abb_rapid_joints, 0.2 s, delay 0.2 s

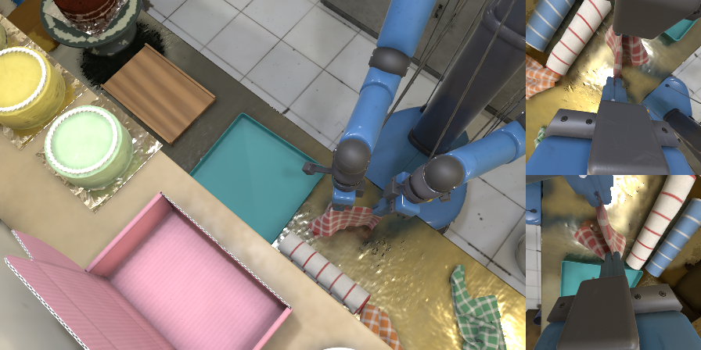R joints -20 20 93 3 -101 -104, 557 -29 982, 17 12 -98, 80 56 21, 2. L joints -18 2 114 6 -90 -39, 500 53 985, 39 -24 -89, -81 -55 -20, 3. Torso joints 776. Base. Camera 863 78 2078, -20 -26 -94, -69 73 -5
T_ROB_R: MoveAbsJ [-20.0,20.2,92.6,3.2,-101.3,-104.0], vmax, fine, tool0;
T_ROB_R: g_MoveTo 2.3;
T_ROB_L: MoveAbsJ [-18.2,1.9,114.0,6.2,-89.5,-39.0], vmax, fine, tool0;
T_ROB_L: g_MoveTo 2.8;
Set_torso [775.6];
Set_base [0.0,0.0,0.0];

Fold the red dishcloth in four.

T_ROB_R: MoveAbsJ [-16.2,15.5,100.4,1.9,-99.0,-95.9], vmax, fine, tool0;
T_ROB_R: g_MoveTo 5.2;
T_ROB_L: MoveAbsJ [-20.2,5.4,110.8,7.4,-87.6,-49.5], vmax, fine, tool0;
T_ROB_L: g_MoveTo 5.7;
Set_base [0.0,-0.1,0.0];
